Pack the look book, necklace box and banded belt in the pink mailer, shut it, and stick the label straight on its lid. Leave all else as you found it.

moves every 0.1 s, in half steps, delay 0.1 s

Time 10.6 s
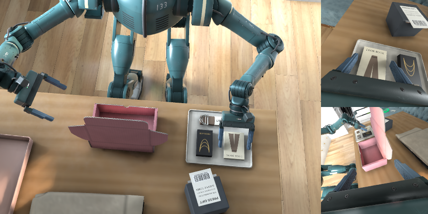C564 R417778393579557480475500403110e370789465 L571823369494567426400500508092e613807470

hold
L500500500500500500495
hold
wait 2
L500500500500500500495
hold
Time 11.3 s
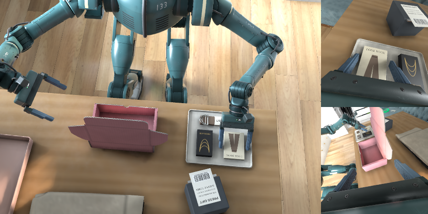C564 R417778393579557480475500403110e370789465 L571823369494567426400500508083e613807471

L500500500500500500495
hold
L500500500500500500495
hold
L500500500500500500495
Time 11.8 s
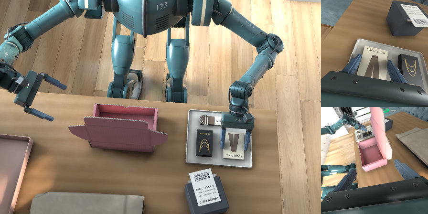C564 R417778393579557480475500403110e370789465 L571823369494567426400500508074e613807471

hold
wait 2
L500464500
L498426500500502500500
L479404507500512500500
L454410514500526500500
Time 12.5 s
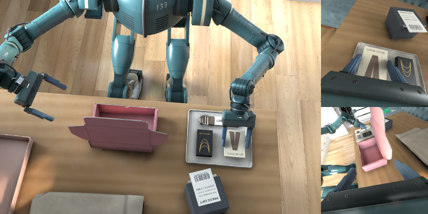C564 R417778392579557480475500403110e370789465 L571815369494567426400500508073e613805469

L425434522500544500500
L402460531500558500500
L393478535500564500500
L390484538500566500500
L392486538500564502500
